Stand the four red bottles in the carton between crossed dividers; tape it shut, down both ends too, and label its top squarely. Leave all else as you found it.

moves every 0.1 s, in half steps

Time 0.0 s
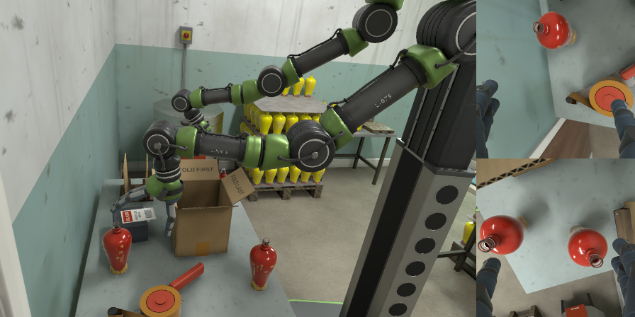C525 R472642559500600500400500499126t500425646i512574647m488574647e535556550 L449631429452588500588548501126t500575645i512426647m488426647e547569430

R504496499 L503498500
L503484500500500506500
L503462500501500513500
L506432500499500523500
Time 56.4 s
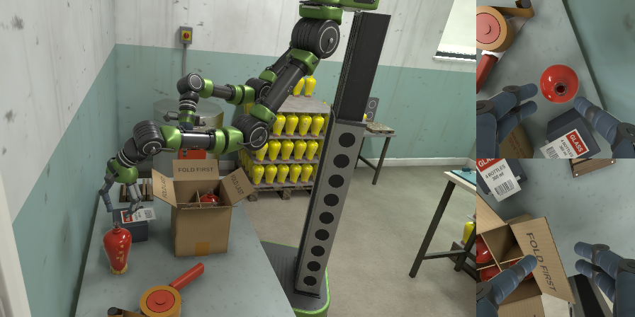C525 R460624535501600503498497600043t500469645i512530647m488530647e528578604 L425642452495598481403500525042t500530646i512471647m488471647e517591507

L492522500
L501506501499502501500
R503498503
hold
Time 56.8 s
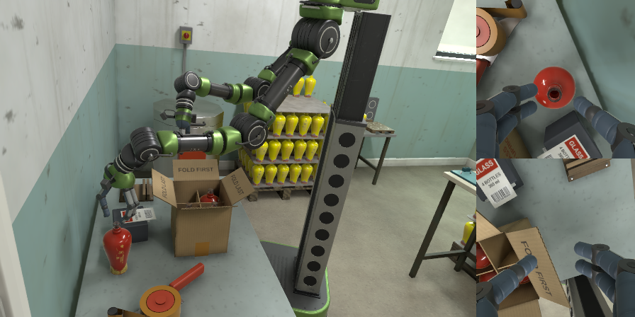C525 R458624537501600503499497600043t500469645i512530647m488530647e527578605 L423646452494598480404500527042t500530646i512471647m488471647e516590507

hold
L501514501t500495500i500505500m500506500
L501530501
L501540501t500495500i500505500m500506500
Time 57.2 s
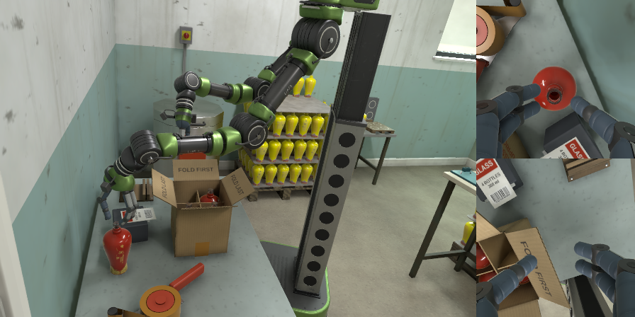C525 R458624537501600503499497600043t500469645i512530647m488530647e527578605 L423649452494598480404500527033t500526646i512475647m488476647e516590506

L501538501t500495500i500505500m500506500
L503526500t500495500i500505500m500506500
Lt500495500i500505500m500506500
Lt500495500i500505500m500506500
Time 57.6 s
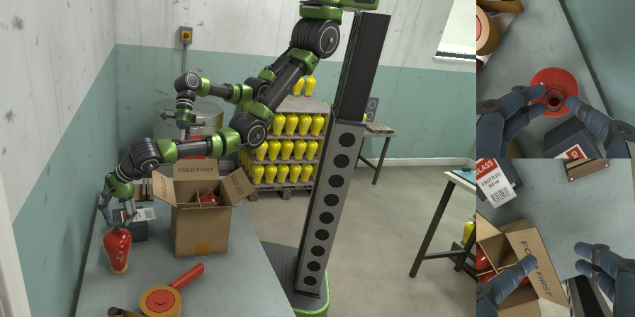C525 R458624537501600503499497600043t500469645i512530647m488530647e527578605 L423653452494598480404500527021t500520646i512481647m488483647e516590506

L503498503t500495500i500505500m500506500
Lt500495500i500505500m500506500
Lt500495500i500505500m500501500
Lt500500499i500505500
Lt500498499i500501500m500503499
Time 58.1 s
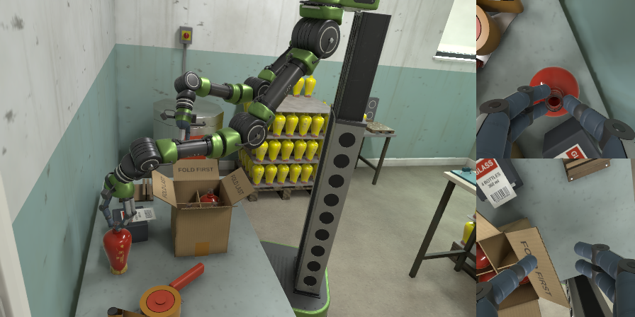C525 R458624537501600503499497600043t500469645i512530647m488530647e527578605 L423653452494598480404500527014t500517646i512486647m488485647e516590506

Lt500490496i500506497m500510496
Lt500484494i500509496m500514495
Lt500484493i500510496
Lm500513495
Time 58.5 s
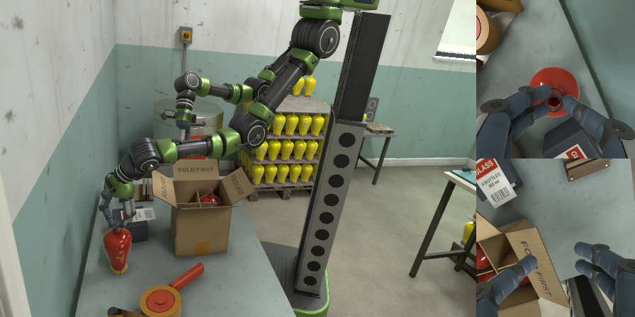C525 R458624537501600503499497600043t500469645i512530647m488530647e527578605 L423653452494598480404500527011t500515645i512487646m488487647e516590506

L503494500i500510496
L503490500t500485494i500511496m500514495
L503480500
L503462503t500484493i500511495m500514494
L504434504t500482492i500513494m500516493
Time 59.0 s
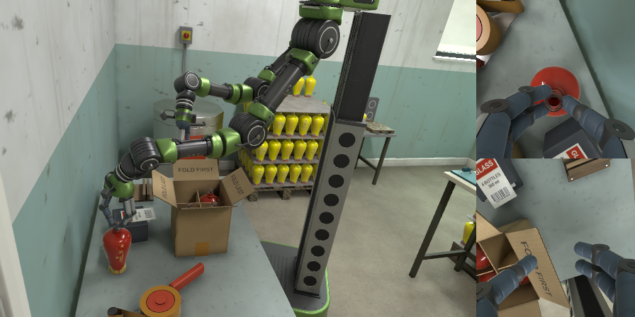C525 R458624537501600503499497600043t500469645i512530647m488530647e527578605 L423652452494598480404500527011t500514645i512487646m488487647e516590506

L507408507t500480491i500515494m500518493
L515380516500496500500
L523366525500494500500m500518492
L528356534500492500500t500481491
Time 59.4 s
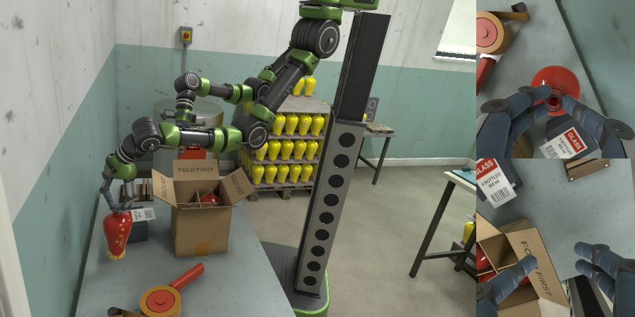C525 R458624537501600503499497600043t500469645i512530647m488530647e527578605 L425636453494598480403500526010t500514645i512487646m488487647e517591508

L529356536500492500500
L529354536500490500500
L531356534501490499500
L532356536501490499500
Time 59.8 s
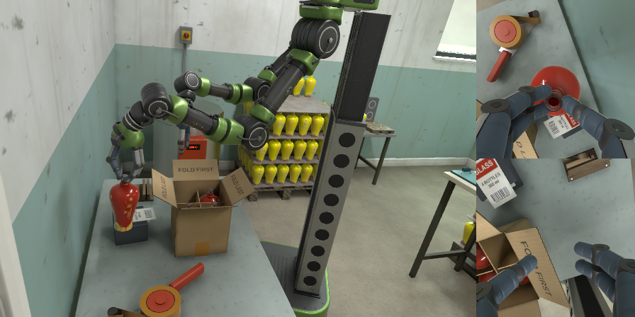C525 R458624537501600503499497600043t500469645i512530647m488530647e527578605 L429614459495598480402499521010t500514645i512487646m488487647e518592509

L535358539501490499500
L540362547500490500500
L551374559500490500500
L564396577500488500500
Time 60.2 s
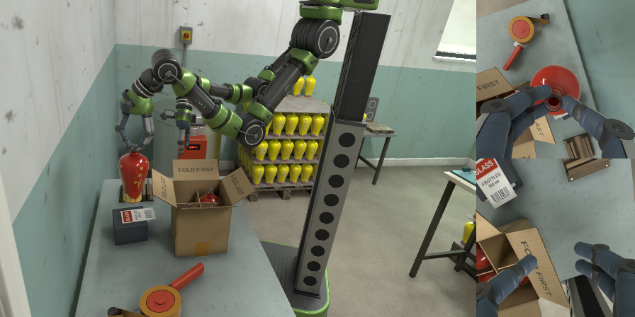C525 R458624537501600503499497600043t500469645i512530647m488530647e527578605 L435592466496598480401499516010t500514645i512487646m488487647e514590509

L576422590499488499500
L585458604500488497500
L591490609500488497500
L592514611501490499500
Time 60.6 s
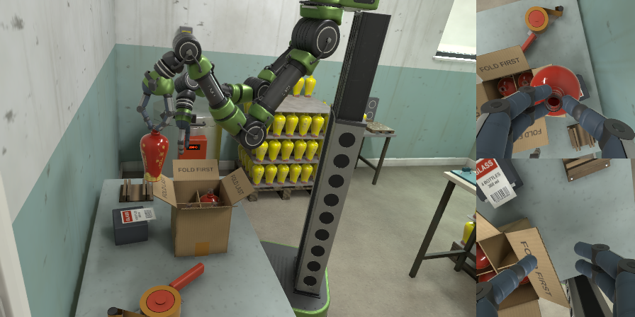C525 R458624537501600503499497600043t500469645i512530647m488530647e527578605 L447584481498598479400499509010t500514645i512487646m488487647e517594516

L592528611500490500500
L589536608500490500500
L585542604501492499500
L567548580501494499500
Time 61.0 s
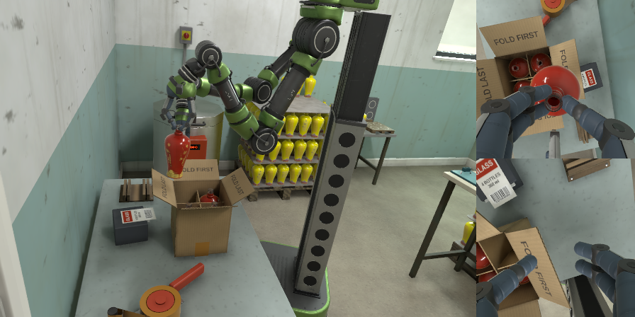C525 R458624537501600503499497600043t500469645i512530647m488530647e527578605 L461589498498598479400499504010t500514645i512487646m488487647e531603527

L547552555501496499500
L524538527
L512520511
hold
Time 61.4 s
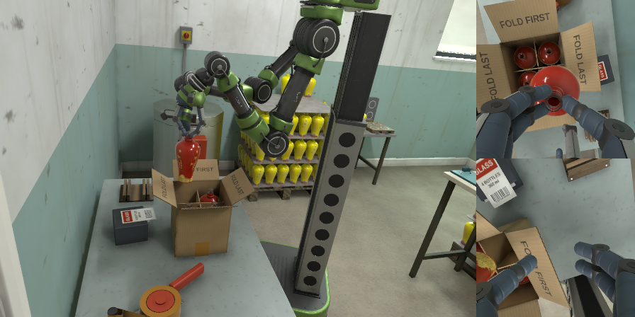C525 R458624537501600503499497600043t500469645i512530647m488530647e527578605 L467597505499598480400500502010t500514645i512487646m488487647e541606532

hold
hold
L504494504
hold
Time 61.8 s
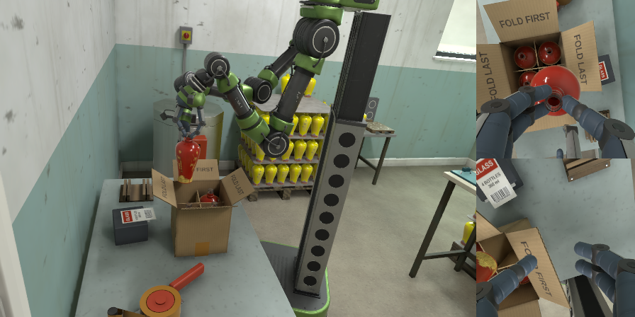C525 R458624537501600503499497600043t500469645i512530647m488530647e527578605 L467597505499598480400500502010t500514645i512487646m488487647e541606532

hold
hold
L503494503
hold
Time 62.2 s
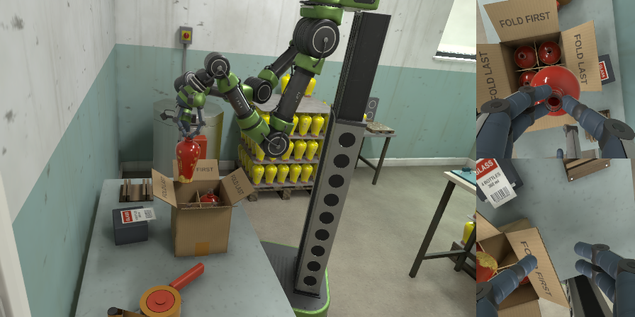C525 R458624537501600503499497600043t500469645i512530647m488530647e527578605 L467597505499598480400500502010t500514645i512487646m488487647e541606532

L504494504
hold
hold
R522498515 L503520503499500499500t500482492i500515493
R544498531 L503548503
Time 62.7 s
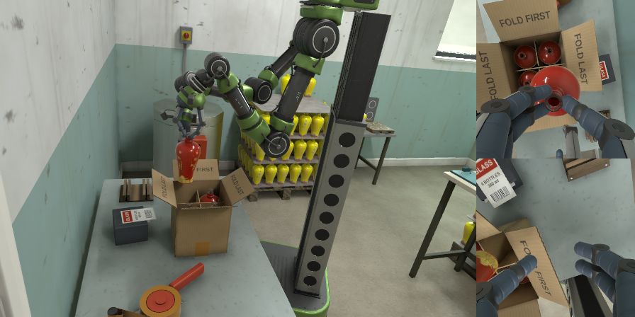C525 R459624538501600503499497600043t500469645i512530647m488530647e528578605 L467599505500598480400500502010t500514645i512487646m488487647e542607532

R571498552 L503582503
R590498564 L503600503499500499500
R598498570 L504606502
R597498569 L504604502
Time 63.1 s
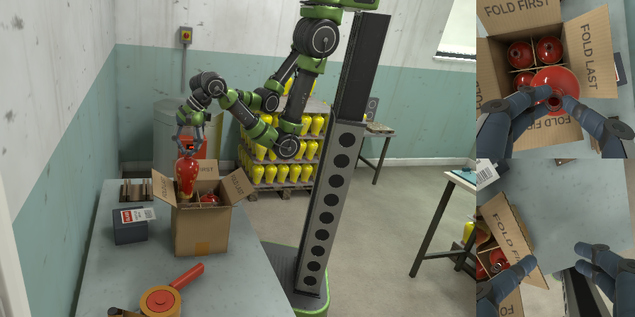C525 R473624548500600502499498600043t500469645i512530647m488530647e538590613 L467615505501598479400502502010t500514645i512487646m488487647e552609535

R580500559 L504598502
R563500546 L501592501
R538500527 L501588501
L501586501
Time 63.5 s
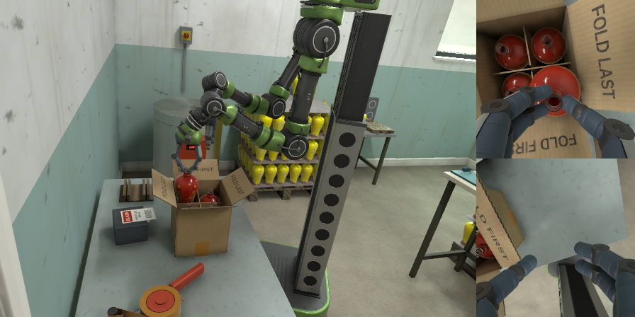C525 R482624555500600502499498600043t500469645i512530647m488530647e547597619 L467631505501598479400502502010t500514645i512487646m488487647e560609537

R508498506 L504586502
L504582502
L504572502
L503560503
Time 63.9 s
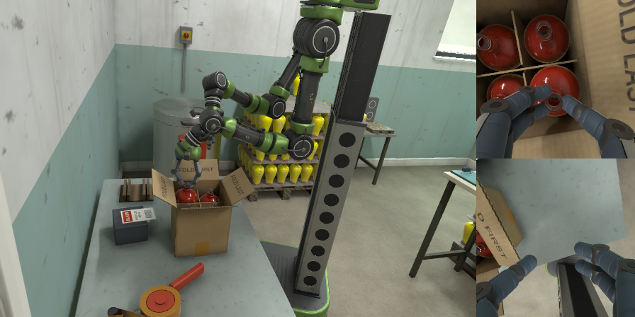C525 R483624555501600503499497600043t500469645i512530647m488530647e547598620 L467645505501598479400502502010t500514645i512487646m488487647e565609538

L503546503
L503534503
L504520502
hold
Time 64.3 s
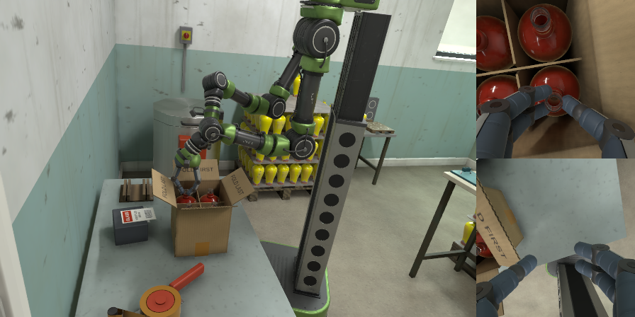C525 R483624555501600503499497600043t500469645i512530647m488530647e547598620 L467652505501598479400501502010t500514645i512487646m488487647e567609539

hold
L503498503
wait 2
L501500501t500491497i500508497m500509497
L503494500t500499500i500501500m500501500
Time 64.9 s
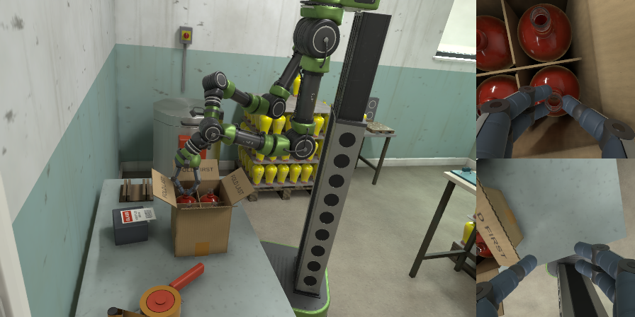C525 R483624555501600503499497600043t500469645i512530647m488530647e547598620 L467652505501598479400501502010t500515645i512487646m488487647e567609539

L503478500t500501500i500498500m500498500
L504454502t500502500i500497500m500497500
L501424501t500503499i500497499m500497499
L503402503t500507499i500493499m500491499
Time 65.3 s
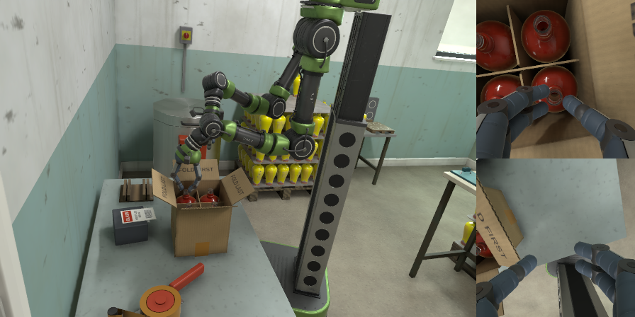C525 R483624555501600503499497600043t500469645i512530647m488530647e547598620 L467646505501598479400501502016t500517646i512484646m488484647e566609539

L503394503t500514500i500486500m500485500
L503394503
L501410501
L501430501
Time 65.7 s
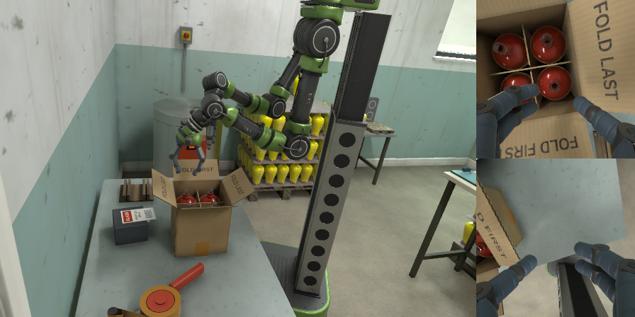C525 R483624555501600503499497600043t500469645i512530647m488530647e547598620 L467630505500598479400501502042t500530645i512471646m488471647e561609537

L501458501
hold
L504492502
hold
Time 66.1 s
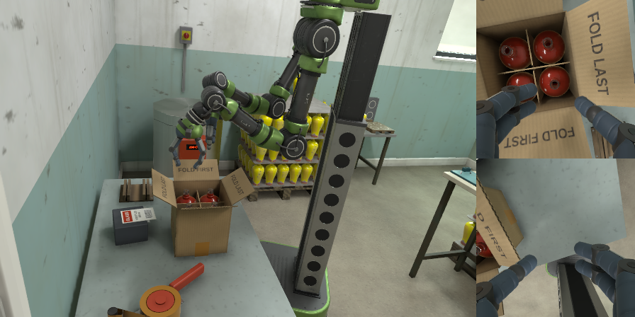C525 R483624555501600503499497600043t500469645i512530647m488530647e547598620 L467625505501598479400501502044t500531645i512470646m488470647e558609537

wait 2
L501498501
hold
L500498500
L500498500
hold
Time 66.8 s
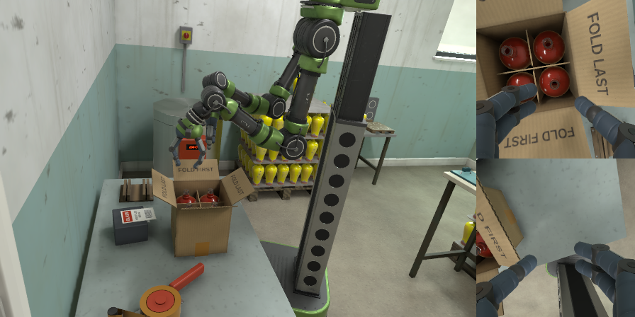C525 R483624555501600503499497600043t500469645i512530647m488530647e547598620 L467624505501598479400501502044t500531645i512470646m488470647e558609537

hold
hold
hold
B498505502
B496514505
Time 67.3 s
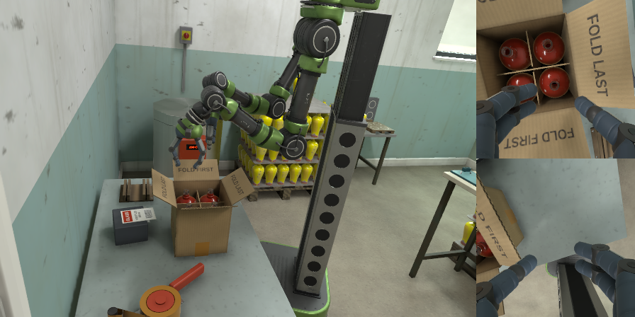C525 R483624554501600502499498600043t500469645i512530647m488530647e547598619 L467624504501598479400501501044t500531645i512470646m488470647e558609536

B492526509
B489536512
B485545515
B483552518
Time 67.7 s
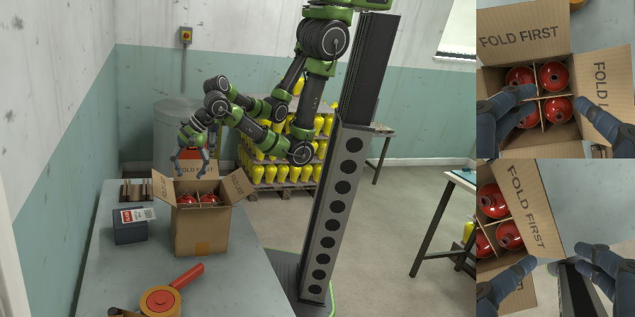C525 R486624534501600502495498600043t500469645i512530647m488530647e548598604 L472624483502598479400501498044t500531645i512470646m488470647e562609521

B481557520
B480560521
B479562522
B479562522
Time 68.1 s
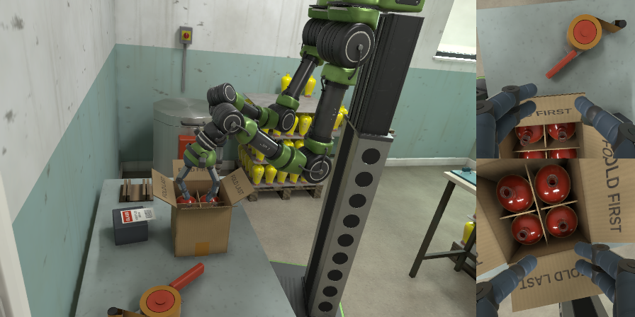C525 R494624501501600503489497599043t500469645i512530647m488530647e551598575 L483624450503598479400501492044t500531645i512470646m488470647e570609494

B480560521
B482556519
B484550518
B487542515
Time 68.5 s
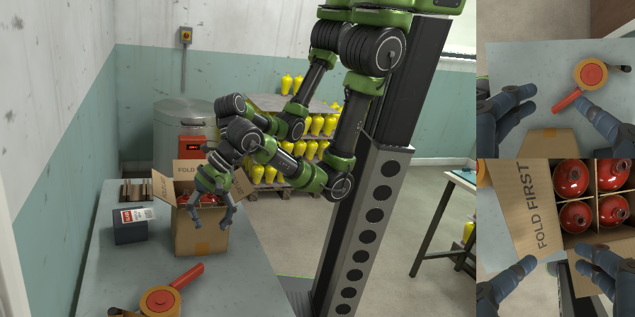C525 R502624472500600503484497599043t500469645i512530647m488530647e556598549 L494625420504598480401501486044t500531645i512470646m488470647e579609468

B489533512
B492524508
B496513505
hold
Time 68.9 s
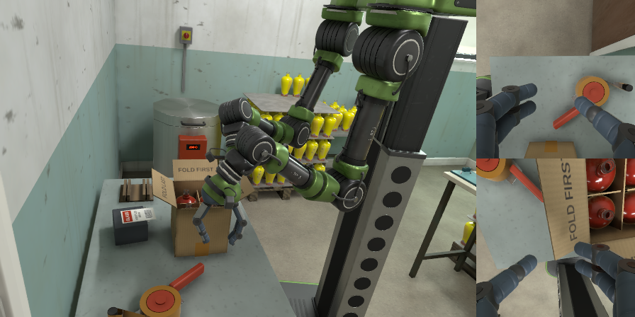C525 R506624461500600503482497598043t500469645i512530647m488530647e558598537 L499624409504598480401501484044t500531645i512470646m488470647e583609457

hold
hold
hold
hold
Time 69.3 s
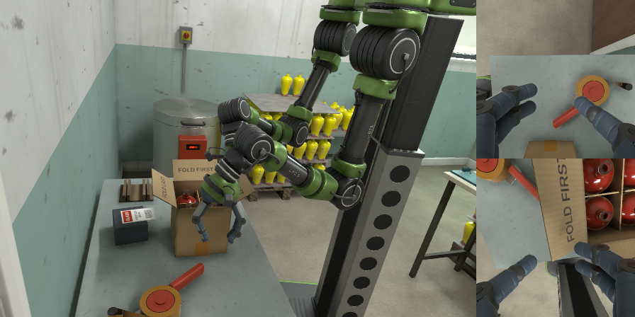C525 R505624463501600503482498598043t500469645i512530647m488530647e558598537 L498624411505598479401501484044t500531645i512470646m488470647e583609457

hold
hold
hold
hold
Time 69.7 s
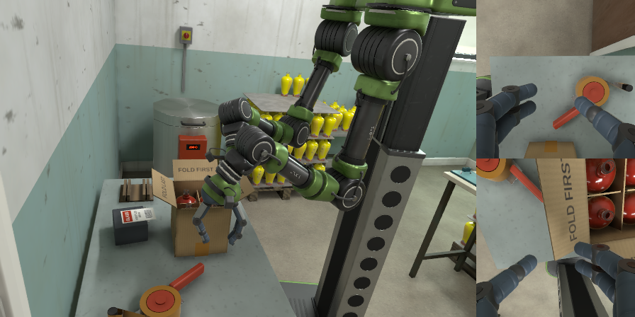C525 R505624462500600503482497598043t500469645i512530647m488530647e558598537 L499625410505598480401501484044t500531645i512470646m488470647e583609457

R494498529496504498500t500496500i500503500m500503500 L496500514506510503500t500496500i500504500m500505499
R486498556492506497500 L492502521514518506500t500495500i500505500m500506499
R475498595488512495500 L487506533521530511500t500495500m500506500
R467498621485514492500 L482508540526536514500t500495500i500504500m500505500
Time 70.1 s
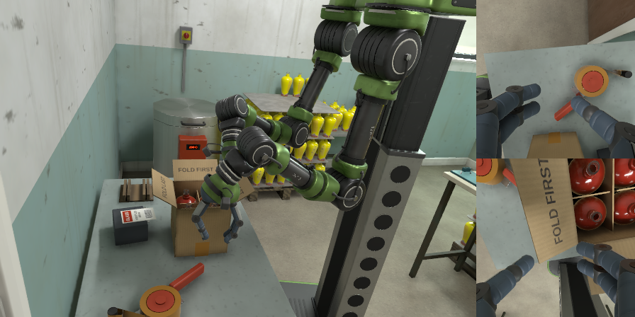C525 R503624471502600498486502599050t500466645i512532647m488533647e559600542 L497625413499599487400499495034t500526645i512475646m488475647e583609457

R460500638482516492500 L481510544528540516500t500495500i500504500m500505500
R458500645482516492500 L479512546529540514500t500495500i500504500m500505500
R458500645482518492500 L479512546530540516500t500495500i500504500m500505500
R458500645483518491500 L479512543530540516500t500495500i500504500m500505500
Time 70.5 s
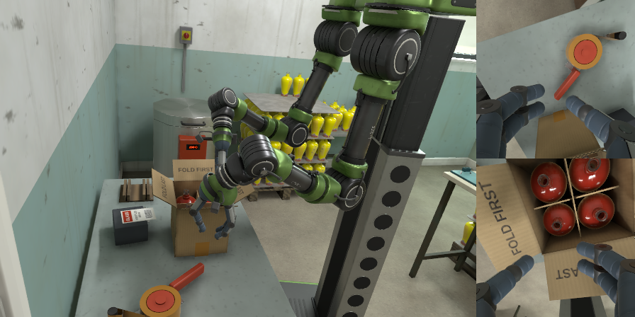C525 R496624494507599487496513599050t500466645i512533646m488533647e562604554 L493628421490599504402489516023t500520645i512479646m488481647e583609457

R461500645483518491500 L479512543530540516500t500495500i500504500m500505500
R460500647483518491500 L479512543529540517500t500495500i500504500m500505500
R460498647482518492500 L479514546529540517500t500495500i500504500m500505500
R458498645482518492500 L479514546529540517500t500495500i500504500m500505500
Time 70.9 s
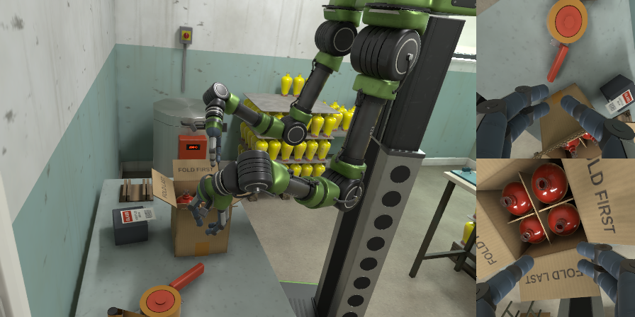C525 R488624517510597476507523597050t500466645i512533646m488533647e563605563 L489630428484596523409476535011t500514645i512484646m488487647e582609455

R460500647482518492500 L478514544530540516500t500495500i500504500m500505500
R458500645483518491500 L478514544530540516500t500495500i500504500m500505500
R458500645483516491500 L478514544530542516500t500495500i500504500m500505500
R460506641481516491500 L478516544528540516500t500495500i500504500m500505500
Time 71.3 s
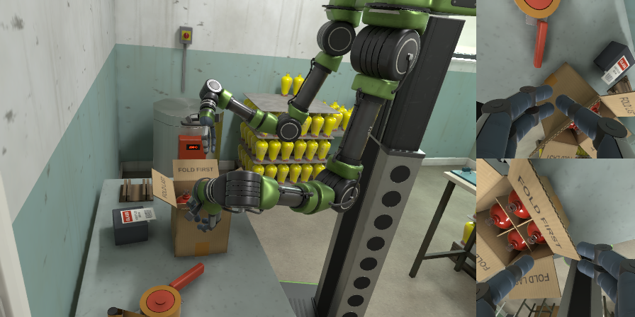C525 R481624540512593465518533593050t500466645i512533646m488533647e561605571 L485632436483589542422462550000t500508646i512489646m488493647e578609452

R467536621481518491500 L476526548526536514500i500504500m500504500
R477572594481518491500 L477536555522530512500i500505500
R491598546485516492500 L480528567515520508500i500505500
R501600504490510495500 L481510574i500500499
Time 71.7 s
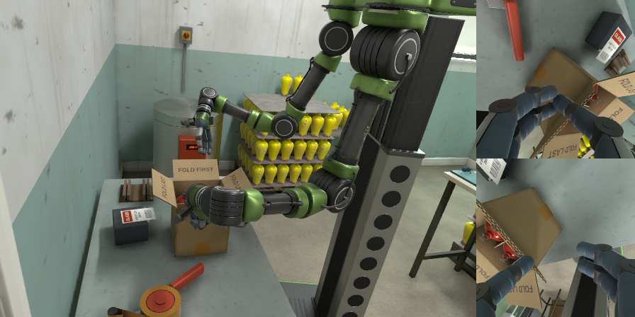C525 R477635554513588454528541587050t500466645i512533646m488533647e558604577 L481637446486582555433451556000t500506646i512494647m488495647e574608450

R513562464496506498500 L482482581t500495498i500502499m500505498
R519512437 L481462590t500490495i500505497m500508496
R523472418501502501500 L479458597t500485492i500510496m500513494
R525456408506500503500 L477468606i500510496
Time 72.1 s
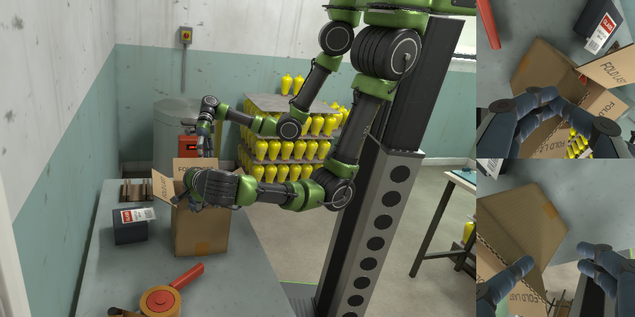C525 R480638544512587453530542586049t500466645i512533646m488533647e563605574 L477631459486582555434451557000t500501643i512495645m488497646e575608453

R527460398514500504500 L477492612t500494497i500505498m500508497
R528470394524500505500t500499501 L476514611t500501500i500499500m500502499
R528488394534500507500 L478536598t500501500m500501499
R528504399542500511500 L481558584i500499500m500502499
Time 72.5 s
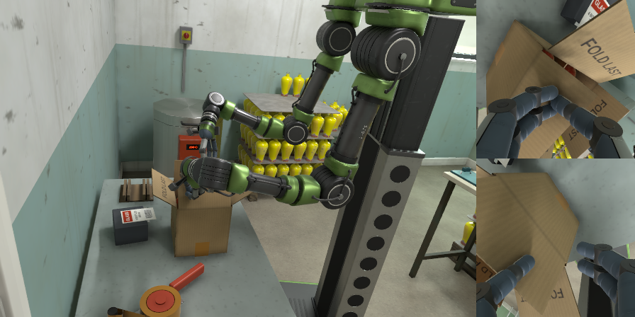C525 R484634528510593466529530591049t500467645i512533646m488533647e567607569 L473634477486582555434451557000t500503644i512494645m488496646e575608456

R526520409546500512500 L487566563m500502499
R523532420547500514500 L493564544
R521542427546500512500 L497546524
R521544427542500511500t500496500 L501528513i500500501
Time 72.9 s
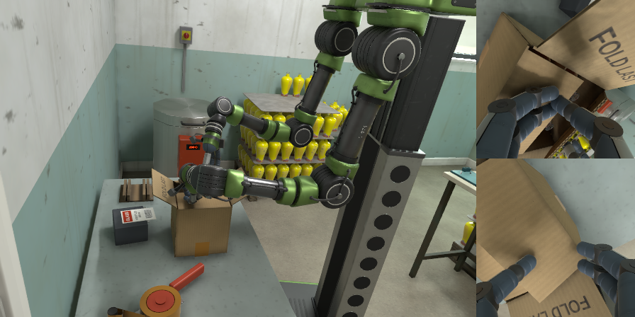C525 R487639515503600491528507596047t500469645i512533646m488533647e570607564 L471643484486582555434451557000t500503644i512495644m488496646e576608457

R521534419529500509500 Lt500499500
R523520412t500495501
R519516426
R514516450
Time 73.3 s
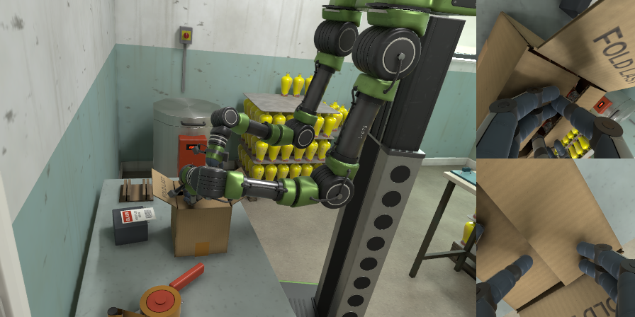C525 R490643503500600502527498596053t500464646i512533646m488535647e569607559 L471644484486582555434451557000t500504644i512496645m488496646e576609457

R507514475t500501500
R505508490499500499500t500502499m500498500
Rm500497500
hold
Rm500497500
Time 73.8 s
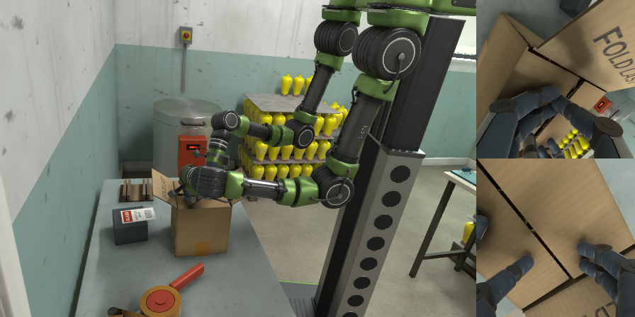C525 R491644500500600502527498596051t500466645i512533646m488534647e569606558 L471644484486582555434451557000t500504644i512496645m488496646e576609457

Rm500497500
Rm500497500 L499488493500502500500
Rm500497500 L494466481500506500500
Rm500497500 L469444469496514498500
Rm500497500 L434430460493526498500
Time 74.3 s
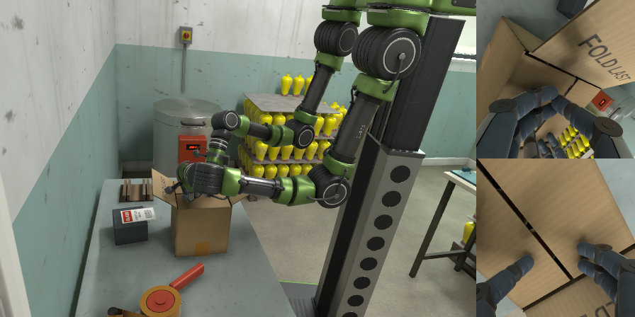C525 R491644500500600502527498596050t500466645i512533646m488533647e569606558 L469639481488583555436451560000t500504644i512494646m488496646e573608457

L402428457489536497500
R500504503 L385430456486542496500
L379444455485544495500
Rt500500501 L380468457485544495500
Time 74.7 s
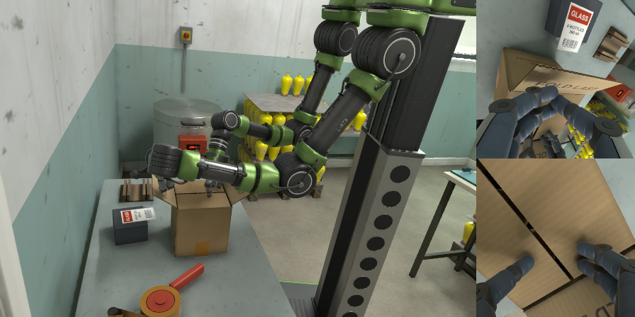C525 R491644500501600501527498596049t500466645i512533646m488533647e569606558 L451629474503587550451458576000t500504644i512494646m488496646e546599451

L391502466486542496500
L413538479487536498500
L446554497492526500500
L494542514494516500500
